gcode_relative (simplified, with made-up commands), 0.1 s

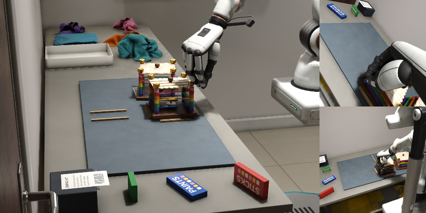R 495 41 143, 0 1 -100, 89 45 0, 0, tips 22 61 176, 34 76 178, 10 76 178, -14 57 86, -30 57 77. Base. Camera 982 1705 711, -18 -92 -36, -98 20 0

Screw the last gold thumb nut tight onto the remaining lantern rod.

G91 G1 X0.4 Y0.4 Z0.1 A0.1 B0.3 C-3.9 S0.5
M100 (ring) -0.8 1.5 0.5
M100 (base) 0.4 -0.1 0.0
